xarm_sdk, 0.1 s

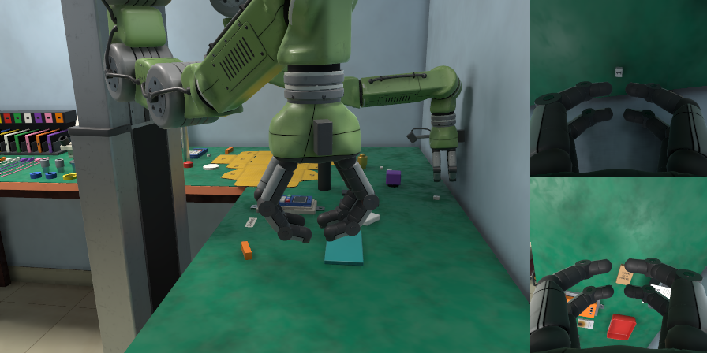R 450 -428 201, 0 0 -100, 90 44 0, 14, tips 18 -15 130, 18 15 130, -18 14 130, -18 -14 130. L 598 350 53, 9 0 -100, -2 100 0, 14, tips 18 15 131, 18 -15 131, -18 -15 131, -18 14 130. Base. Camera 567 -870 398, -35 90 -27, 93 36 -3
right.set_servo_cartesian([449.8, -428.5, 200.5, -180.0, -0.1, 116.2])
right.set_gripper_position(92)
right.move_thumb(18.3, -14.8, 130.4)
right.move_index(18.4, 14.8, 130.3)
right.move_middle(-18.4, 14.3, 130.2)
right.move_ring(-18.4, -14.3, 130.2)
left.set_servo_cartesian([598.4, 350.4, 53.1, -179.9, 5.0, -178.8])
left.set_gripper_position(95)
left.move_thumb(18.4, 14.9, 131.0)
left.move_index(18.4, -15.2, 131.0)
left.move_middle(-18.4, -14.6, 130.8)
left.move_ring(-18.4, 14.5, 130.1)
base.move(0.0, 0.0, 0.0)

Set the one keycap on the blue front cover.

right.set_servo_cartesian([449.9, -428.5, 200.4, -179.9, -0.2, 116.2])
right.set_gripper_position(95)
right.move_thumb(18.3, -15.5, 130.3)
right.move_index(18.4, 14.9, 130.2)
right.move_middle(-18.4, 14.4, 130.1)
right.move_ring(-18.4, -14.4, 130.1)
left.set_servo_cartesian([598.3, 350.3, 39.4, -179.9, 5.0, -178.8])
left.set_gripper_position(90)
left.move_thumb(18.4, 14.8, 131.0)
left.move_index(18.4, -14.3, 131.1)
left.move_middle(-18.4, -14.9, 130.9)
left.move_ring(-18.4, 14.6, 130.0)
